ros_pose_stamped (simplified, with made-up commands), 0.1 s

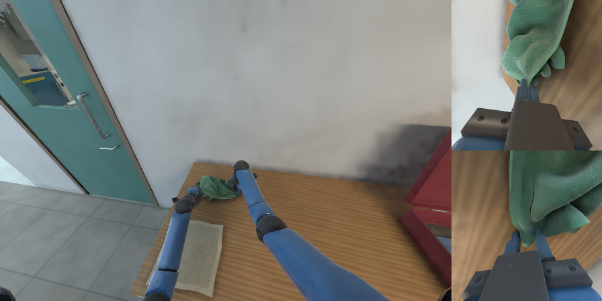R 674 -70 14, 8 3 -100, 90 43 8, 33. L 664 155 44, 82 -13 -56, -55 9 -83, 4. Base. Head 0 38. Camera 116 0 766, 79 0 -61, 0 -100 0
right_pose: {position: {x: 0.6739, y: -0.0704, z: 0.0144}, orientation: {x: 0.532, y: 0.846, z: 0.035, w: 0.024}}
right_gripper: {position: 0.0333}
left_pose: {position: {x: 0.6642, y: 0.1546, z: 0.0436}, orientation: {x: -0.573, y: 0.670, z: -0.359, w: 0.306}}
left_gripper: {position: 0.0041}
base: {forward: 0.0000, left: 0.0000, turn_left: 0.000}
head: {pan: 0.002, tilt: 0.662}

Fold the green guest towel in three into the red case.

right_pose: {position: {x: 0.6711, y: -0.0720, z: 0.0114}, orientation: {x: 0.532, y: 0.845, z: 0.034, w: 0.024}}
right_gripper: {position: 0.0259}
left_pose: {position: {x: 0.6645, y: 0.1546, z: 0.0434}, orientation: {x: -0.573, y: 0.670, z: -0.358, w: 0.306}}
left_gripper: {position: 0.0019}
head: {pan: -0.001, tilt: 0.662}
